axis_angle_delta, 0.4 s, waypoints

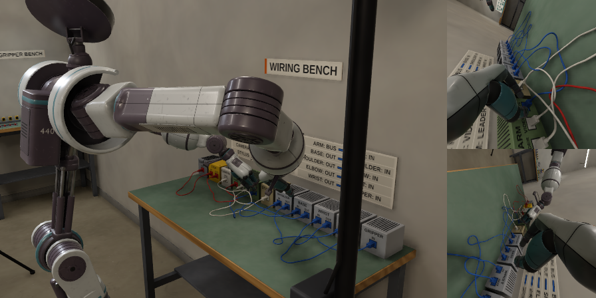R 605 -322 208, 70 1 -71, 1 100 2, 15, tips 21 33 153, 23 83 155, 9 54 92. L 769 51 70, 53 -1 -85, 0 100 -2, 13, tips 21 -34 153, 23 -81 155, 9 -55 92. Base. Camera -370 -1276 739, 58 77 -27, 80 -60 -2

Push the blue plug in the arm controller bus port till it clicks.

right position: -0.1 0.0 -0.1; gripper: 1.5; thumb: 0.0 0.0 0.0; index: 0.0 0.0 0.0; middle: 0.0 0.0 0.0
left position: -2.4 0.0 5.7; rotation: -0.20 0.88 -0.43 0.1; gripper: 1.4; thumb: 0.0 0.0 0.0; index: 0.0 0.0 0.0; middle: 0.0 0.0 0.0
